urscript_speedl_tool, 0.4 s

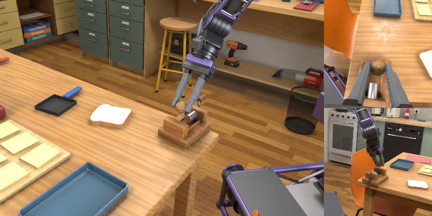R 74 409 713, -37 79 -50, -81 -1 59, 32. Camera 1258, 2 51 86, 100 -5 0

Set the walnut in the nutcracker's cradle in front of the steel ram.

speedl(in_tool([-0.019, -0.005, 0.009, -0.01, 0.00, 0.01]), a=5)
rq_move(173)
